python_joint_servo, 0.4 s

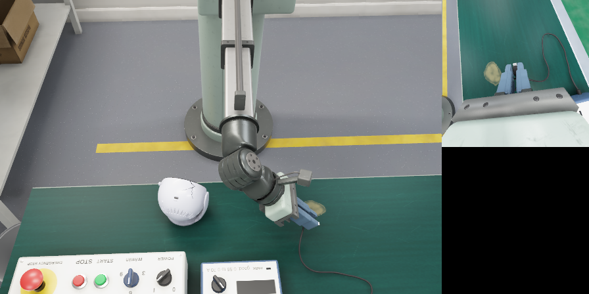R joints 3 88 201 201 47 -81 84, 985 113 65, 16 71 -69, 99 -9 14, 11. Camera 1361 -95 809, -62 2 -79, 4 100 0
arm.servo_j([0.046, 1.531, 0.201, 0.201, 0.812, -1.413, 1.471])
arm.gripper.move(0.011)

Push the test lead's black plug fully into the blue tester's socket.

arm.servo_j([0.034, 1.609, 0.200, 0.200, 0.578, -1.331, 1.084])
arm.gripper.move(0.000)
